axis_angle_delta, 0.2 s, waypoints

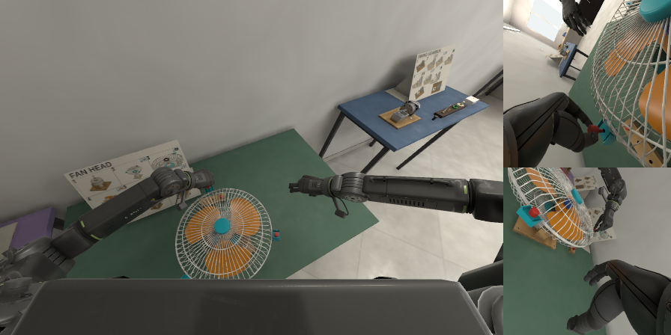R 424 -190 212, 32 2 -95, 24 97 10, 61, tips 13 3 105, 20 76 106, 6 76 105, -8 34 55, -18 33 50. L 458 177 200, 29 13 -95, -44 90 -1, 3, tips 13 -28 104, 13 -50 105, 6 -38 53, -9 -36 47, -18 -35 43. Base. Head 0 54. Camera 126 0 789, 58 0 -81, 0 -100 0

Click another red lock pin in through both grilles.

right position: 0.0 0.0 0.0; gripper: 6.1; thumb: 0.0 0.0 0.0; index: 0.0 0.0 0.0; middle: 0.0 0.0 0.0; ring: 0.0 0.0 0.0; little: 0.0 0.0 0.0
left position: 0.2 0.0 -0.5; rotation: -0.44 0.90 0.00 2.3; gripper: 0.0; thumb: 0.1 -1.1 -0.4; index: 0.2 1.2 -0.4; middle: 0.0 0.0 0.0; ring: 0.0 0.0 0.0; little: 0.0 0.0 0.0
base: 0.0 0.0 0.0
head: 0.2 0.1
